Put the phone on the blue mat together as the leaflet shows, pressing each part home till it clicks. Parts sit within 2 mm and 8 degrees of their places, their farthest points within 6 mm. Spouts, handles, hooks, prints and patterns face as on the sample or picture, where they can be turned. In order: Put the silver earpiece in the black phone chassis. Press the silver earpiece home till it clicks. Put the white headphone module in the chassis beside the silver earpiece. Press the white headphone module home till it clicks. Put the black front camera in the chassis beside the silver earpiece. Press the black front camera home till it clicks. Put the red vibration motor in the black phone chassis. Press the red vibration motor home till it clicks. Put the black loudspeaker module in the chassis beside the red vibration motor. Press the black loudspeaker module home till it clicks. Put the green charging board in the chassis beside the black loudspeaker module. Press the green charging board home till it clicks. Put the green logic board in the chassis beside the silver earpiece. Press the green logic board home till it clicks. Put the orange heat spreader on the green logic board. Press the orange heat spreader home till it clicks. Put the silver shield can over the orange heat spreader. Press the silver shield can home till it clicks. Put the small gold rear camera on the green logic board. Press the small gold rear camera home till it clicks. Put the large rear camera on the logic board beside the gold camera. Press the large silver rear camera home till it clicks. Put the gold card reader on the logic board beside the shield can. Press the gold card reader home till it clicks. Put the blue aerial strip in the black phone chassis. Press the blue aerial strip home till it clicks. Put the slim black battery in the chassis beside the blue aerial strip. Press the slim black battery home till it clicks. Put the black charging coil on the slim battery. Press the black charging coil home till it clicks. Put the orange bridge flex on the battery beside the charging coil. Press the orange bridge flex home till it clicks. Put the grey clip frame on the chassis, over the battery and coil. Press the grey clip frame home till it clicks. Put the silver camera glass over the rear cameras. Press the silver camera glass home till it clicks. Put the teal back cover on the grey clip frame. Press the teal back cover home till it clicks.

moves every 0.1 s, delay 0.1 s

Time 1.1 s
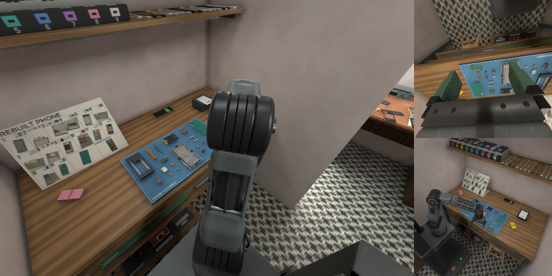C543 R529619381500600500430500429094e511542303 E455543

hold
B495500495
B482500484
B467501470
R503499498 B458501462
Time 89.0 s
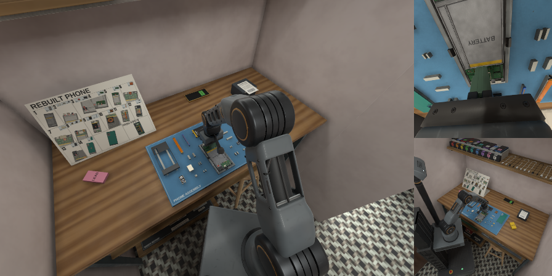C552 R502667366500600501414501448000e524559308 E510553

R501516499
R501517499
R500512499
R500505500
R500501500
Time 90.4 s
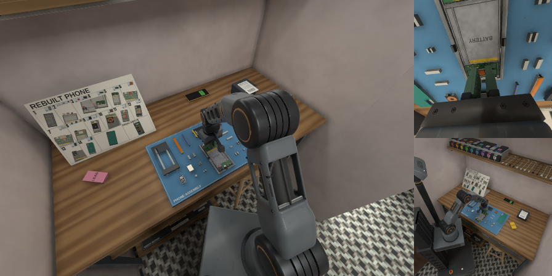C552 R500662362500600500422500438022e524555303 E510553

R482492477500464500500
R482495477499464500500
R482498477499464500500
R482499477500463500500
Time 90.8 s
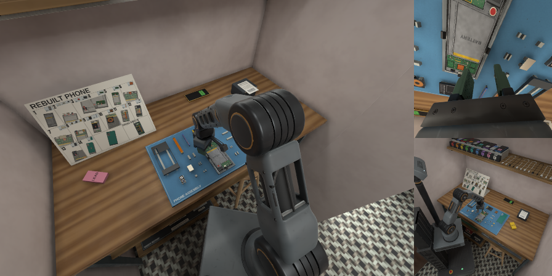C552 R492659351500600500471500404042e521552297 E510553

R482501476500463500500
R481503477500463500500
R482506477499464500500
R483507478499466500500
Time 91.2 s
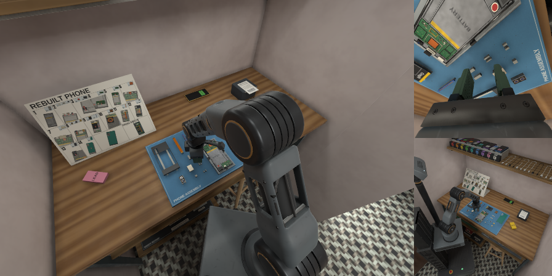C552 R485660343500600501519501402042e518550292 E510553

R487509483500473500500
R492509490500483501500
R497506495
R499502498500498500500
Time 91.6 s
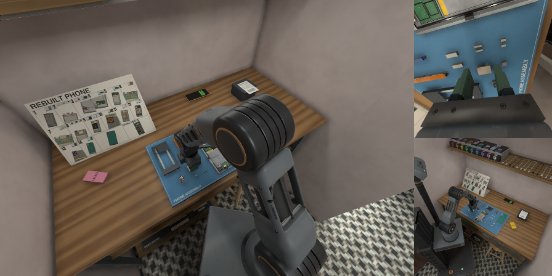C552 R480664336500600500551500414042e515551291 E510553

hold
hold
R501504501
R501508501
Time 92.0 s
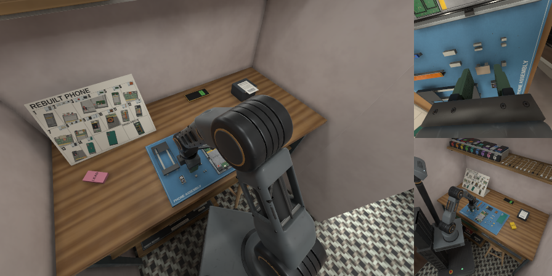C552 R480664336500600501552500415042e515551292 E510553

R500510501
R500509500500501501500
R500506500
R500504500
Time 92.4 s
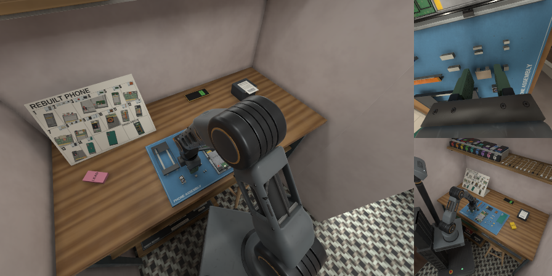C552 R480668336499600500551501414042e513553294 E510553

R500502500
hold
hold
hold
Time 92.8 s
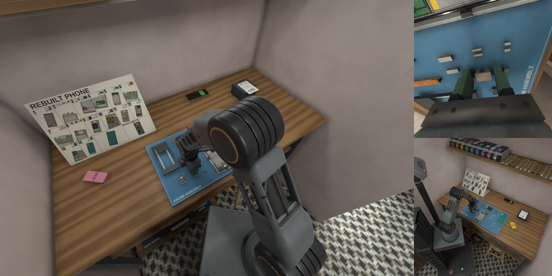C552 R480668336499600500551501414042e513553294 E510553

R500500500500500500483
hold
hold
hold
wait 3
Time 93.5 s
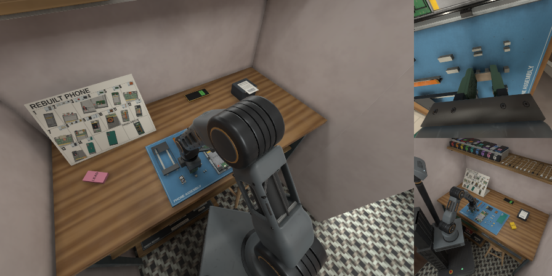C552 R480668336499600500551501414029e513553294 E510553

R500500500500500500494
R500497500
R500492500
R502489502500503500500
R505490506500509500500
R509492512499518499500
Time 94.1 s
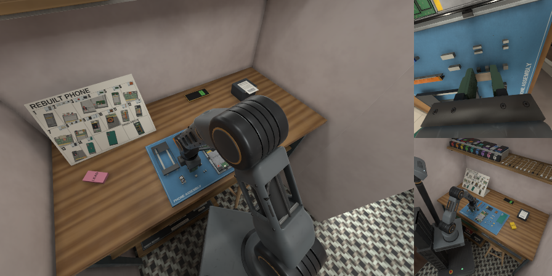C552 R480665337499600501548501412029e515551293 E510553

R514493518499528499500
R518494522500534500500
R519495523501536500500
R519496523500537500500
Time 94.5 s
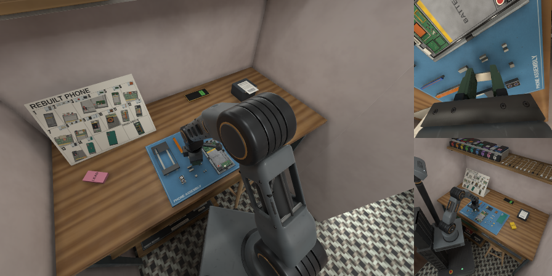C552 R487662345500600500507500400029e519552296 E510553

R518498523500536500500
R518500523500536499500
R518501523500536499500
R518503523500536500500
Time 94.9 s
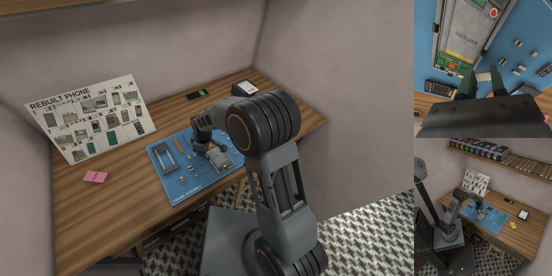C552 R495661355500600500454500411029e522554301 E510553

R519504523500536500500
R516505519501531500500
R510505513501521500500
R505504507500511500500
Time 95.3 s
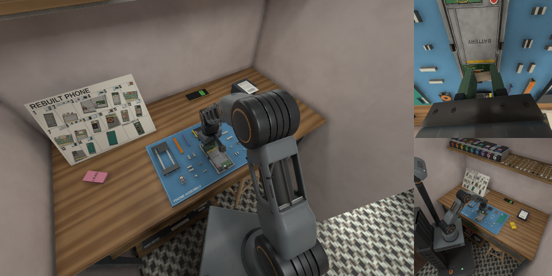C552 R502663364500600500418500443029e525557305 E510553

R502502503500505500500
hold
hold
hold
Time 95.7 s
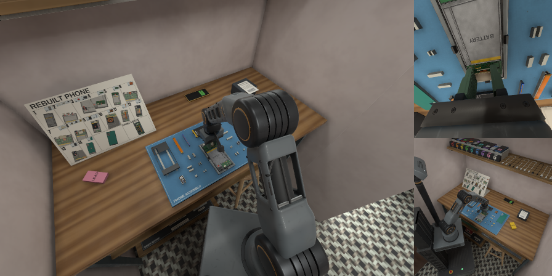C552 R503664365500600500414500449029e525558306 E510553

R500503500
R500506500
R500506500
R500505500
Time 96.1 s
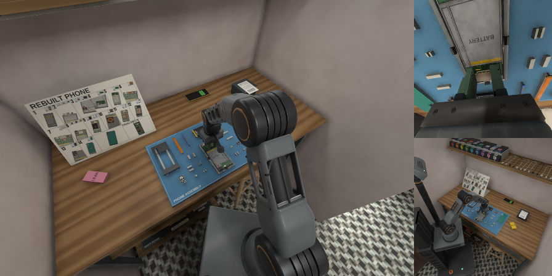C552 R503666365500600500414500449029e525559307 E510553

R500504500
hold
R500501500
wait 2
R500501500500499499510
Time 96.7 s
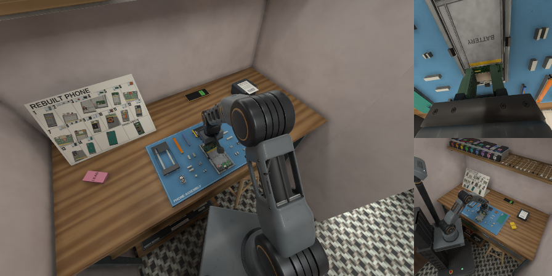C552 R502667365500600500414500449029e524559308 E510553

R500500500500499499505
R500500500500500500500
hold
R500498500
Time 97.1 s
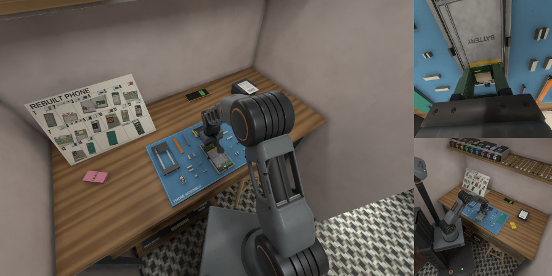C552 R502667365500600500414500448034e524559307 E510553

R500496500
R503495501
R507496503
R510498506
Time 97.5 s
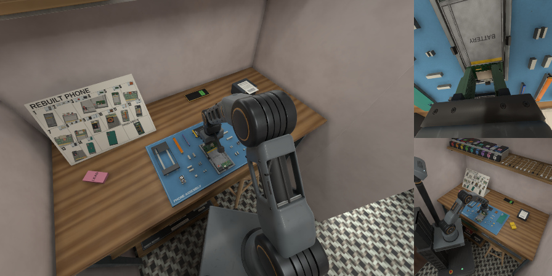C552 R504665366500600500415500448034e525558307 E510553

R511501507
R509503505
R505503502
R501503501
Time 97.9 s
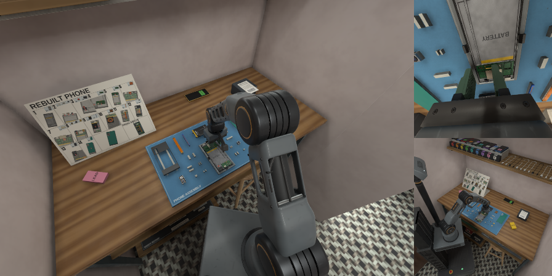C552 R507666368500600500414500448034e527559308 E510553

R500504500
R500505500
R500507499
R500509499
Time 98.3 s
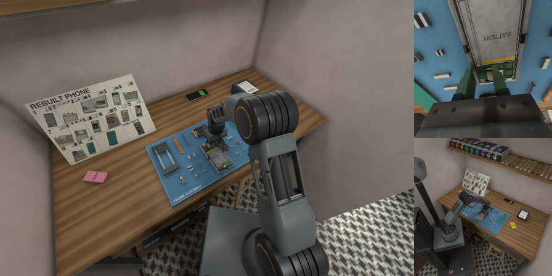C552 R507667368500600501414500448034e527560309 E510553

R500511499
R500513499
R500515499
R500516499
